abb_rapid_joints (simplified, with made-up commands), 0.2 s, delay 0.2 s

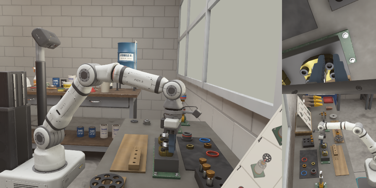R joints 15 35 67 0 78 -6, 669 -157 91, 0 0 -100, -14 -99 0, 15. Torso joints 277. Base. Camera 679 -957 397, -16 98 -13, 99 17 2
MoveAbsJ [14.5,34.6,67.5,0.1,77.7,-6.3], v10, fine, tool0;
g_MoveTo 15.3;
Set_torso [277.1];
Set_base [0.0,0.0,0.0];

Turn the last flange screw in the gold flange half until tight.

MoveAbsJ [15.1,34.2,68.2,0.1,77.4,39.7], v30, fine, tool0;
g_MoveTo 10.3;
Set_base [-0.1,0.0,0.0];
